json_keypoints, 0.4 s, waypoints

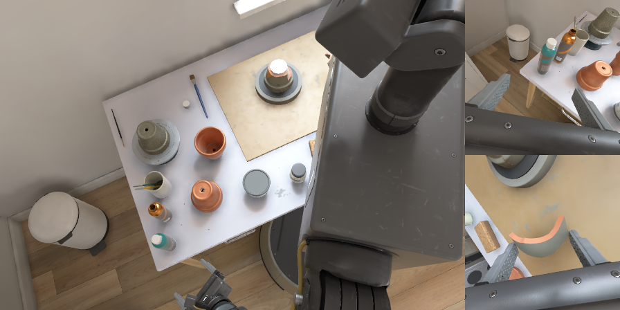R 92 -545 92, 18 48 -86, 8 -87 -48, 82. L 383 285 213, 71 -34 -61, -42 -91 0, 100. Base. Camera 161 253 1212, 18 -32 -93, -97 -23 -11
{"right": {"points": [70.8, -602.7, 194.5, 88.0, -499.7, 116.3, 96.1, -589.3, 67.2]}, "left": {"points": [297.3, 325.5, 286.9, 357.5, 230.8, 213.3, 408.5, 339.4, 213.1]}, "base": [0.0, 0.0, 0.000]}

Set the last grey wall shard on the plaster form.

{"right": {"points": [121.1, -580.8, 184.1, 154.2, -485.5, 104.3, 194.2, -565.5, 79.4]}, "left": {"points": [297.4, 325.4, 286.8, 357.6, 230.7, 213.3, 408.6, 339.3, 213.1]}, "base": [0.0, -0.1, 0.000]}
